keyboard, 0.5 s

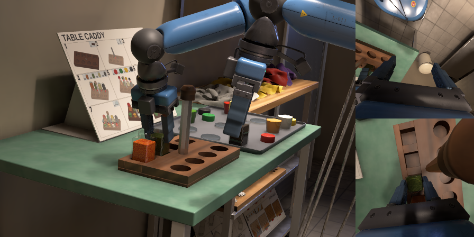R -16 351 1332, 16 94 31, 88 0 -47, 41. L 127 248 1061, -17 98 3, -20 0 -98, 94. Base. Camera 422, 2 23 97, 100 -8 0

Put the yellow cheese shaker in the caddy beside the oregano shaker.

R> f1 s1 z15
